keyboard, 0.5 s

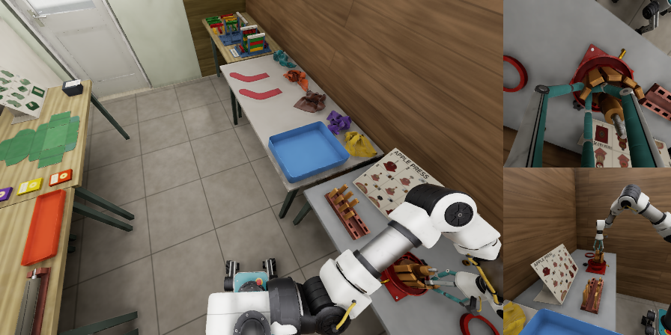R 735 888 -24, 0 100 0, -37 1 93, 5, tips 0 -13 199, 4 6 198, -5 6 197. Base. Camera 1047, -1 85 52, 100 1 0

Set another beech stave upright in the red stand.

> f2 x1 thumb 0 -2 1 index 2 2 2 middle -2 1 1
